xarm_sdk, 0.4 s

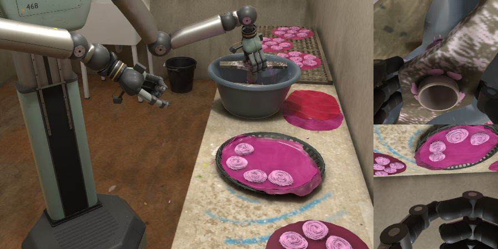R 523 171 275, 52 62 -59, -77 64 0, 0, tips 0 -1 145, 23 11 109, 0 12 109, -23 11 109. L 264 767 174, -10 30 -95, -96 22 17, 76, tips 0 51 145, 23 -44 146, 0 -44 147, -23 -46 146. Camera 1435 -361 798, -72 48 -49, 56 82 -2
right.set_servo_cartesian([522.8, 170.6, 274.8, 179.9, 53.8, -130.0])
right.set_gripper_position(0)
right.move_thumb(0.0, -0.6, 145.1)
right.move_index(23.0, 10.7, 108.6)
right.move_middle(0.0, 11.6, 108.7)
right.move_ring(-23.0, 10.8, 108.6)
left.set_servo_cartesian([263.7, 766.6, 173.6, 169.9, 15.6, -105.5])
left.set_gripper_position(516)
left.move_thumb(0.0, 50.5, 144.7)
left.move_index(23.0, -43.7, 146.5)
left.move_middle(0.0, -43.7, 146.5)
left.move_ring(-23.0, -46.0, 146.4)

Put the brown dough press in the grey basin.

right.set_servo_cartesian([522.8, 170.5, 274.8, 179.8, 53.8, -130.1])
right.move_thumb(0.0, -0.8, 145.5)
right.move_index(23.0, 10.5, 109.2)
right.move_middle(0.0, 11.5, 108.8)
right.move_ring(-23.0, 10.5, 109.2)
left.set_servo_cartesian([265.4, 767.6, 149.9, 169.6, 15.6, -106.6])
left.set_gripper_position(416)
left.move_thumb(0.0, 25.7, 142.3)
left.move_index(23.0, -29.1, 145.2)
left.move_middle(0.0, -29.1, 145.2)
left.move_ring(-23.0, -32.4, 145.4)
